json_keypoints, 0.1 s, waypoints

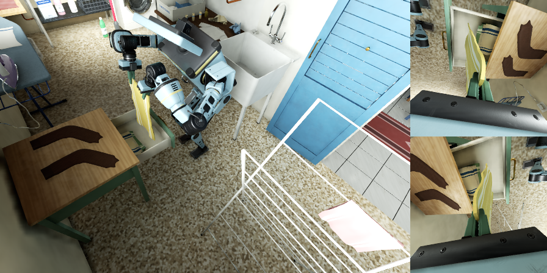R 471 -45 1013, 23 26 -94, -97 -1 -24, 3. L 468 98 1008, 24 -32 -92, 97 2 25, 3. Base. Camera 783 899 1806, -43 -41 -81, -78 62 10
{"right": {"points": [443.3, -77.2, 1125.7, 482.8, -45.4, 1016.3, 460.2, -45.5, 1010.6]}, "left": {"points": [438.9, 135.5, 1118.0, 479.5, 97.8, 1011.0, 457.0, 97.3, 1005.1]}, "base": [0.0, 0.0, 0.000]}

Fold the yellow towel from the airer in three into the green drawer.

{"right": {"points": [441.9, -77.1, 1126.7, 480.8, -45.5, 1017.2, 461.3, -45.6, 1012.1]}, "left": {"points": [437.7, 135.0, 1119.1, 477.4, 97.9, 1011.6, 458.1, 97.6, 1006.5]}, "base": [-0.3, -0.1, -0.001]}
